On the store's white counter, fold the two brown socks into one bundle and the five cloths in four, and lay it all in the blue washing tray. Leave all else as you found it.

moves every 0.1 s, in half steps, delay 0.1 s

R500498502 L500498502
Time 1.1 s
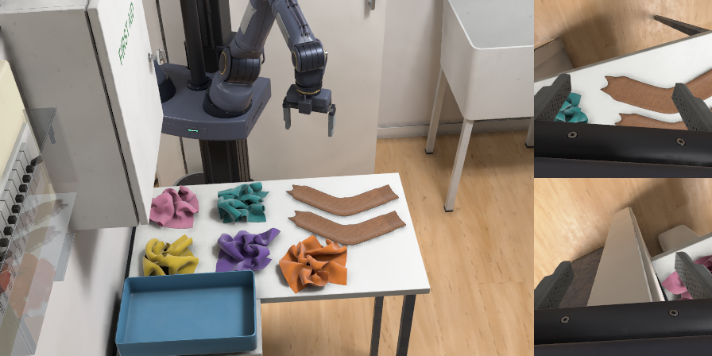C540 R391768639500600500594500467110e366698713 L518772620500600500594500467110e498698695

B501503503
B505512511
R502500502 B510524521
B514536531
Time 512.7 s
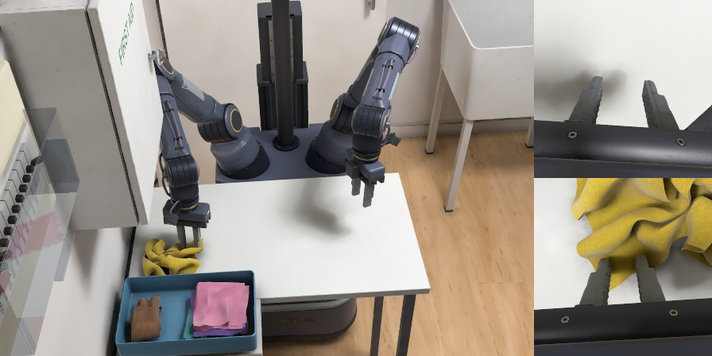C540 R438811553498599488402500520026e417727631 L549788567495599491544494410043e579718645

hold
hold
hold
R500502504500500500496
hold
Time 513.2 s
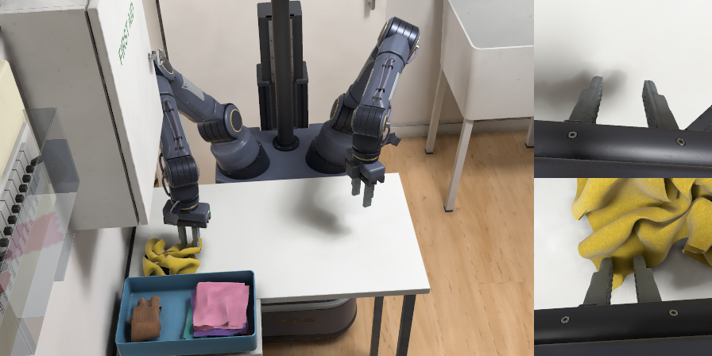C540 R438811553498599488402500519018e417727631 L549788567495599491544494410043e579718645

hold
hold
R500502502500502500495
hold
hold
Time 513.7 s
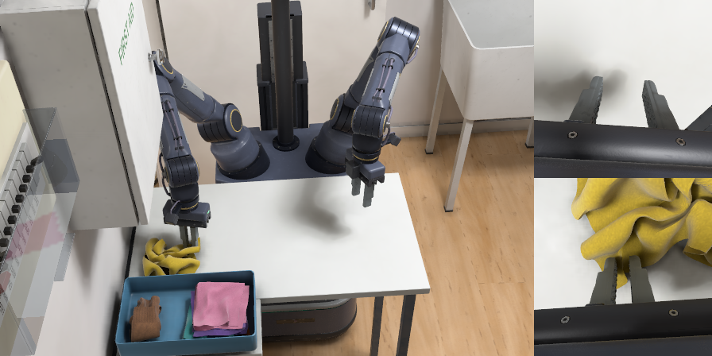C540 R438811553498599487402500520013e417727631 L549788567495599491544494410043e579718645

hold
R500502502500500500497
R500502502500500500497
hold
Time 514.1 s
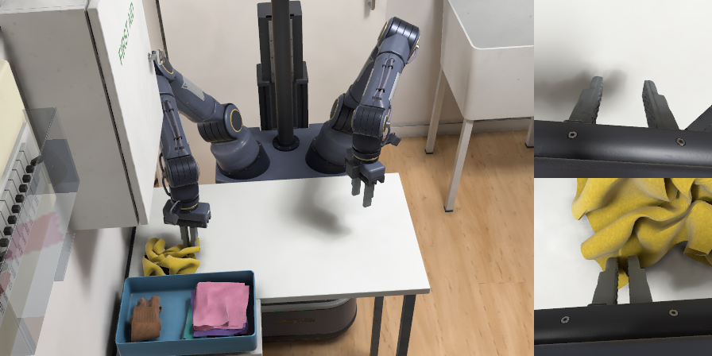C540 R438811553498599487402500520010e417727631 L549788567495599491544494410043e579718645

hold
R498502502500500500497
hold
R498502504500500500503
hold
R500502502500500500495
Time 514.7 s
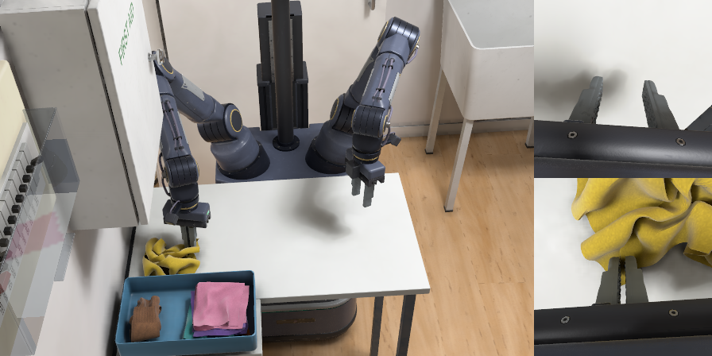C540 R438811553498599487402500519005e416727631 L549788567495599491544494410043e579718645

hold
hold
hold
hold
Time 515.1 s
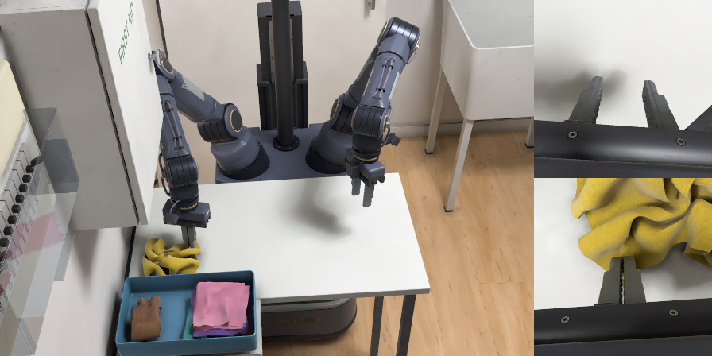C540 R438811553498599487402500519002e416727631 L549788567495599491544494410043e579718645

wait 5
R506498506500502502500
R512494512500504502500
R515492517500506500500
R521490517500508500500
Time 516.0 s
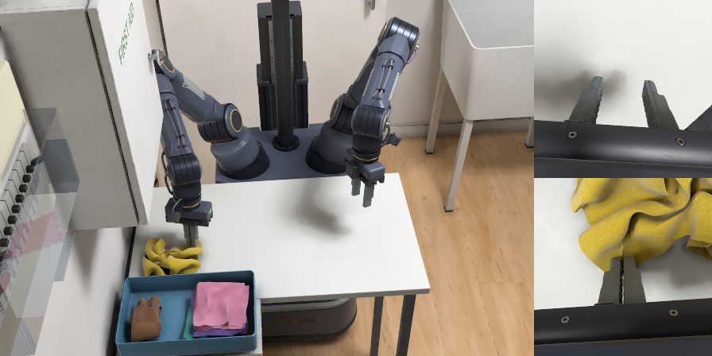C540 R439810554497599487402500521002e417726632 L549788567495599491544494410043e579718645

R535490521502514498500 L510498500
R549494530504522498500 L524500499500500498500
R565496532504530496500 L536500497
R573498530504532496500 L540498495500500498500
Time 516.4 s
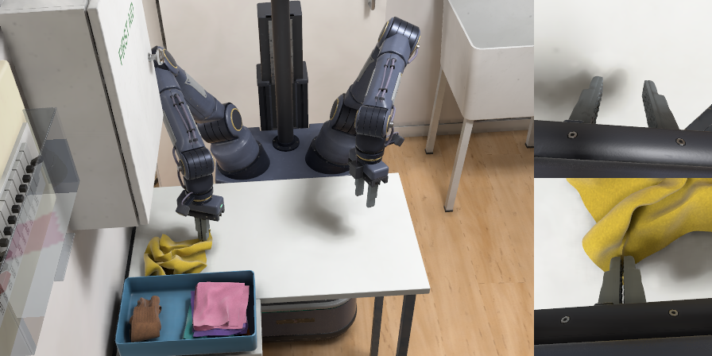C540 R447809559496599489406500533002e419724633 L552788566496600491543494410043e579718645

R577498525504530496500 L542498493500500496500
R575498519502526496500 L542500495
R579498517502524494500e519506473 L542500495500500496500
R584498515502524494500 L542498495
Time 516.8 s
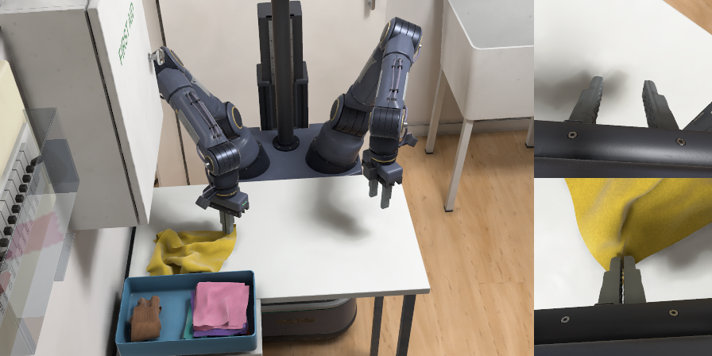C540 R464809564497600492415502553002e424723630 L561788565498600491543493410043e580718646

R584500511504522494500 L538498495500500496500
R584500511504518494500 L536500495
R586500509502516496500 L530500495498500496500
R592498509502514496500 L524498497
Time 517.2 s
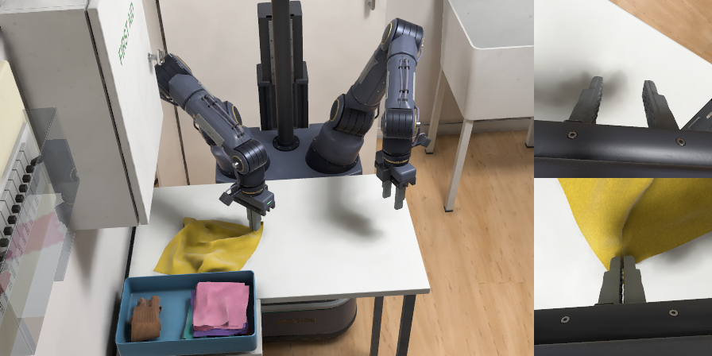C540 R482809566500600495424503565002e430725624 L569788563500600491543492410043e581719645

R596498509502512496500 L522498499500500498500
R600500509502512498500 L522498499
R602500509502510498500 L520498499500500498500
R600500507502510498500 L518498499
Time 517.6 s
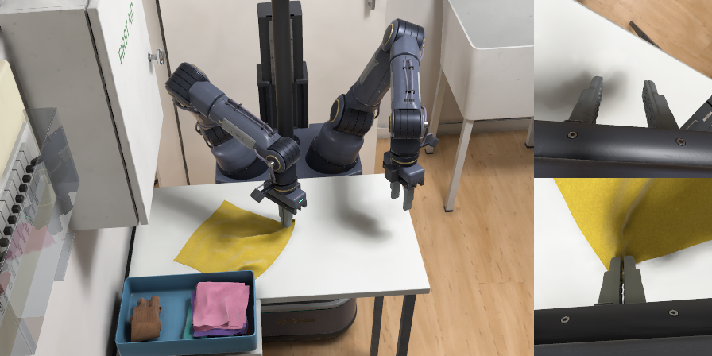C540 R503809567501600497430503572002e441727616 L574788562501600491543491410043e582719645

R600500507502510496500 L516498499500500498500
R598500507502508496500 L516500499
R588498507502508498500 L514500498500500498500
R580498507502508498500 L512498498
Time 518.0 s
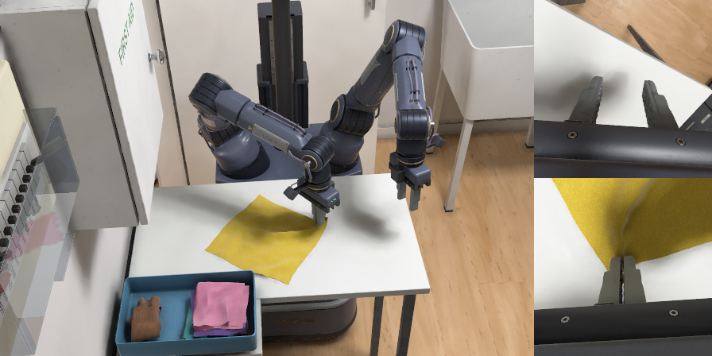C540 R524809569502600499435502576002e456731610 L578788562503600491543491410043e582719645

R570500506502506498500 L510498500
R558500504500506498500 L508498500500500498500
R532500503500504498500
L500498502
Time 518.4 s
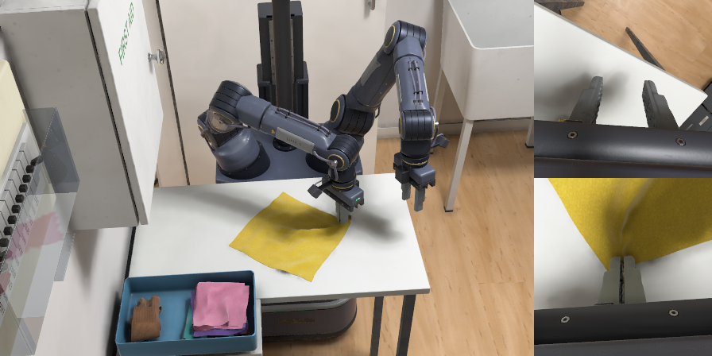C540 R539809569503600500439502579002e468736607 L580788561504600491543491410043e583719644

R498498502 L498498502
hold
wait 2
L496498502
R496498502 L494498502
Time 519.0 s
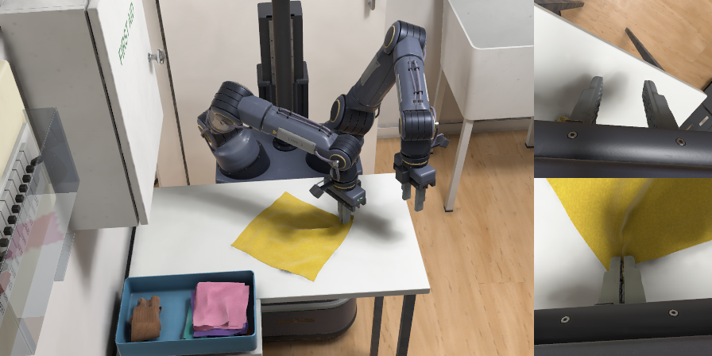C540 R539809570504600500439502579002e469736607 L580788561504600491543491410043e583719644

hold
hold
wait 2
R500504502500500502500
R500508502500500504500
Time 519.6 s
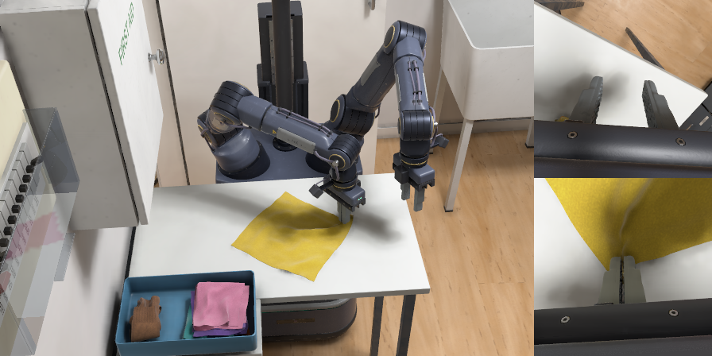C540 R539809569504600500439502579002e469736607 L580788561504600491543491410043e582719644

R500508502500500506500
R500506502500500504510
R500504502500500502507
hold
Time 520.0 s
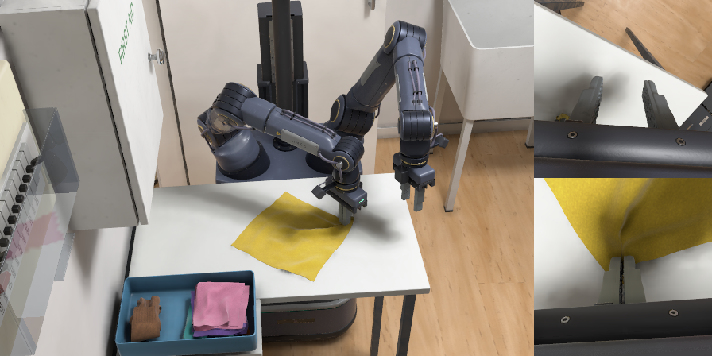C540 R539811570500600500439500579002e471737606 L580788561504600491543491410043e582719644

hold
R498500500500500500512
hold
hold
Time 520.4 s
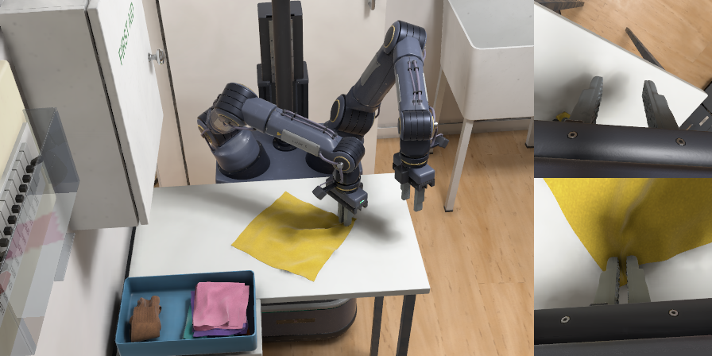C540 R539811569500600500439500579008e472737606 L580788561504600491543491410043e582719644

hold
hold
hold
R498500502500500500511
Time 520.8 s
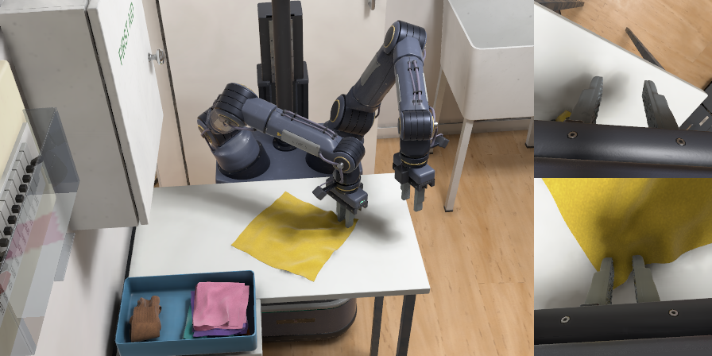C540 R539811569500600500439500579020e472737606 L580788561504600491543491410043e582719644

hold
R498500502498500500507
hold
hold
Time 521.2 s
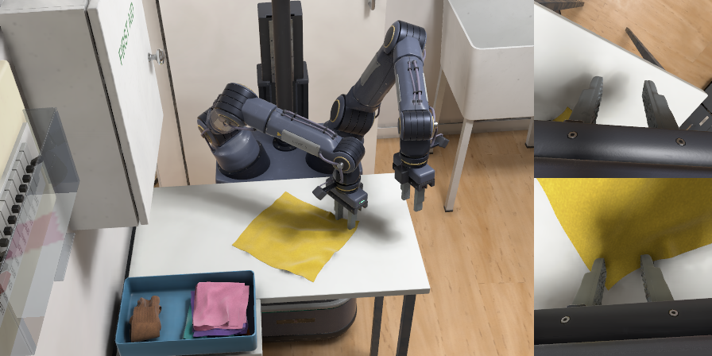C540 R539811569500600500439500579037e472737606 L580788561504600491543491410043e582719644

hold
R498496502
R496484502
R492468502
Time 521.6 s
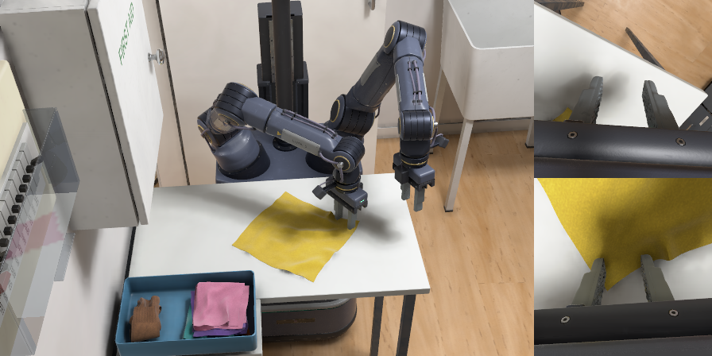C540 R539811569500600500439500579037e472737606 L580788561504600491543491410043e582719644

R490456502
R488454504
R492468502
hold
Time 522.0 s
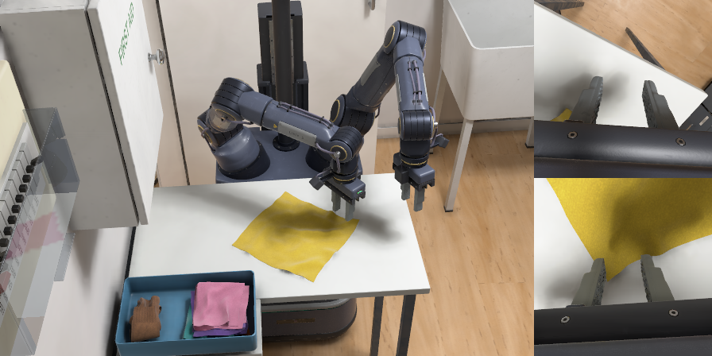C540 R537802570500600499439500579037e470735608 L580788561504600491543491410043e582719644

hold
hold
R478490505500512500500 L492498500500508500500
R458484507500524500500 L486500496500516500500
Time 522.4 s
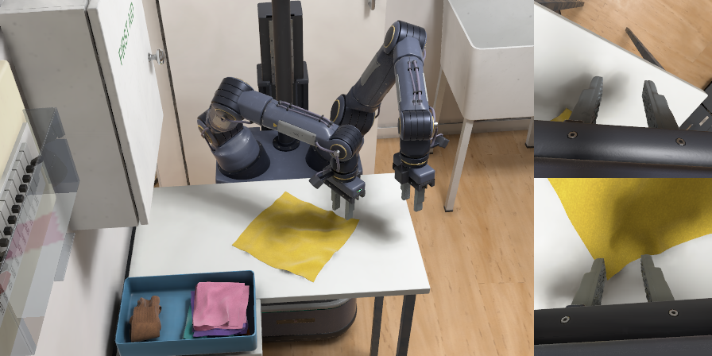C540 R537802570500600500439500580037e470734609 L580788561504600491542491410043e582719644

R444478506500532498500 L482500493502522498500
R438478508500536500503 L480500493502526498500
R436480508500538500500 L476500491502528500500
R436486510500538500500 L474500489502528500500
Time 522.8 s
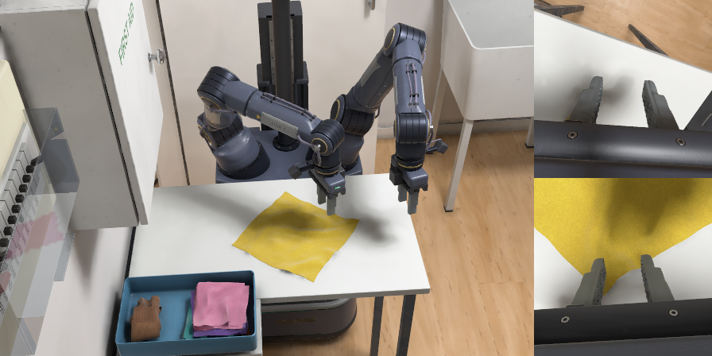C540 R525798571500600499461500592037e461729613 L576789559503600492526492404043e582720642

R438492510502536500500 L468502487502528500500
R440496510502532500500 L464504487502528500500
R440498510500532500500 L457506483502528500500
R440500512500532500500 L451506480502530498500
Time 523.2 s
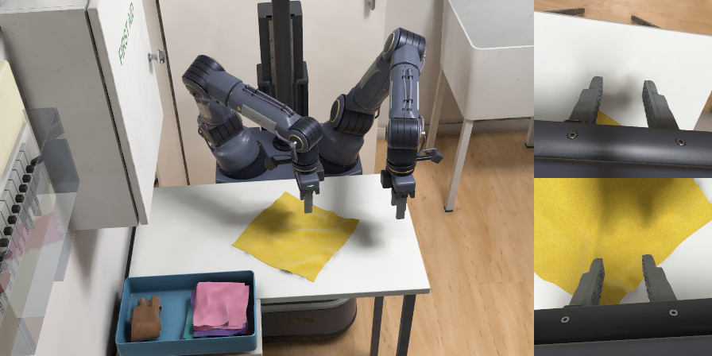C540 R512796573500600500486500599040e452724619 L569790556501600494505494400043e582721638

R442498512500532500500 L445508482502530498500
R442498512500532500503 L441508482502532500500
R448498510500532500500 L441510484502530500500
R450500510500534502500 L437512484502530500500
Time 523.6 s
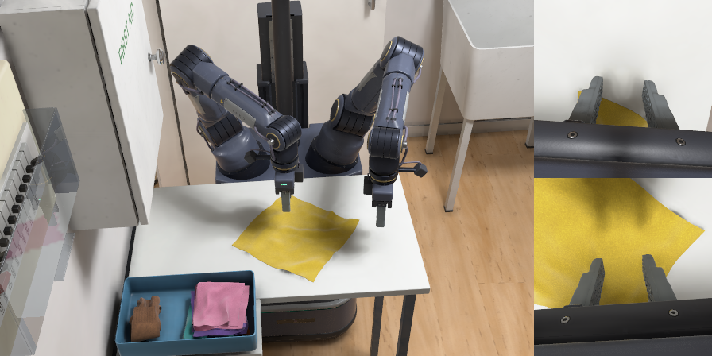C540 R500796575501600500510500599040e444721626 L558792552500600496482496402043e579724631

R454502506500534502500 L434516488502528500500
R458506507500534500500 L428518490502528500500
R460510507500534500500 L422522491502530500500
R464512507500534500500 L422524493502528498500
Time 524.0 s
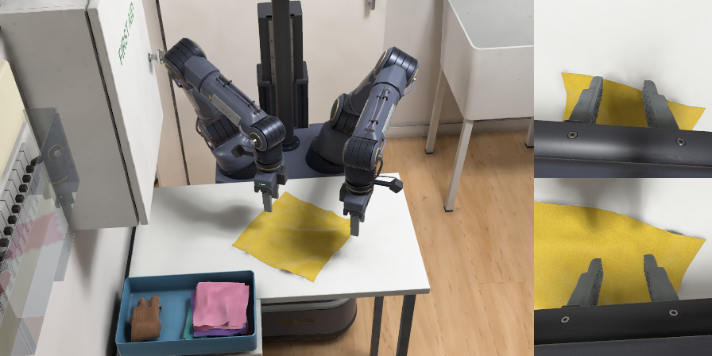C540 R490797576500600500535500594043e439719631 L543795549500600498461498408043e574727623

R468514505500530500500 L430522494502524500500
R474510505500524500500 L442518496502520500500
R486506504500516500500 L466512499502512500500
hold
